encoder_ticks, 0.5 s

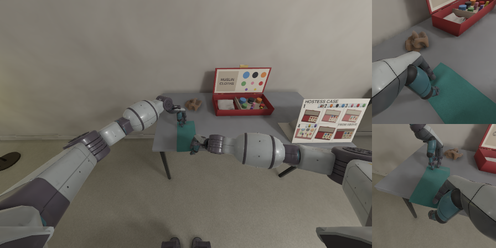R joints 61 48 -88 115 24 -51 94, 542 -38 23, -10 40 -91, 99 0 -11, 13, tips 21 35 153, 23 82 155, 9 54 93. L joints 63 25 -64 69 68 -56 18, 771 20 26, -32 -24 -92, -89 40 21, 14, tips 21 -34 153, 23 -82 155, 9 -55 93. Torso joints 554. Base. Head 0 48. Camera 125 0 733, 67 0 -74, 0 -100 0
2742,2589,1042,3360,2321,1465,3121,13,21,35,153,23,82,155,9,54,93,2761,2329,1319,2830,2817,1412,2256,14,21,-34,153,23,-82,155,9,-55,93,554,0,0,2048,2048,2593

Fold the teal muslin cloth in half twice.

2739,2588,1041,3363,2320,1461,3123,13,21,35,153,22,83,155,9,55,93,2765,2330,1320,2835,2816,1407,2260,13,21,-34,153,22,-81,155,9,-54,92,554,0,0,2048,2049,2593
